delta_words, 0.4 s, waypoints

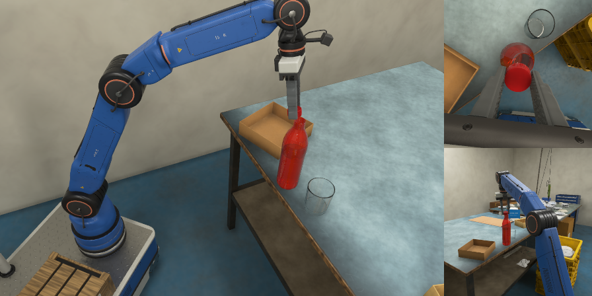R 212 568 778, 16 97 -16, -33 -10 -94, 38. Camera 856, 1 68 74, 100 -1 0

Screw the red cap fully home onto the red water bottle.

R right 18 down 6 near 18 tipaway 0 close 37
